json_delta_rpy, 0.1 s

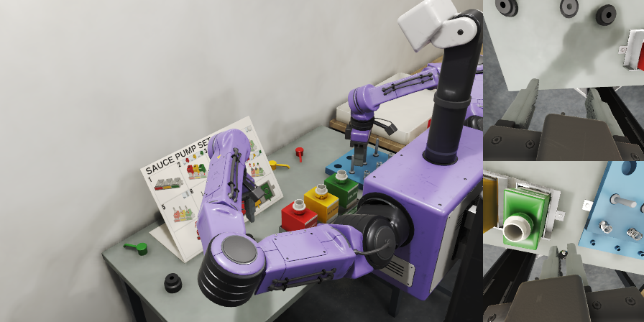R 368 -218 153, 0 -1 -100, 41 -91 1, 12. L 387 290 219, 0 0 -100, -26 -97 0, 68. Base. Camera -245 817 925, 63 -56 -54, -69 -72 -7

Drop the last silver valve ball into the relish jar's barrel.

{"right": {"position": {"x": 3.0, "y": 15.9, "z": 4.7}, "rotation": {"roll": 0.0, "pitch": 0.2, "yaw": -5.6}, "grip": 0.09}}
